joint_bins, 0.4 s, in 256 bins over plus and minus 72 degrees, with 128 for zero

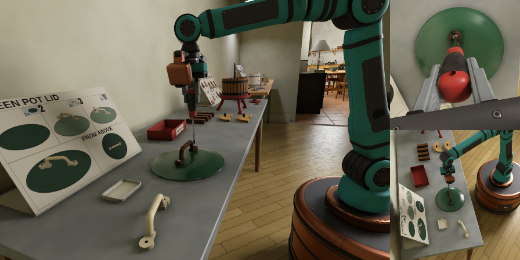R joints 16 9 90 0 81 -69, 725 -185 213, 0 0 -100, -80 60 0, 31. Camera 924 527 319, -27 -92 -28, -96 29 -5

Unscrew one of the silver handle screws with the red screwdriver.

128 128 128 128 128 211 50
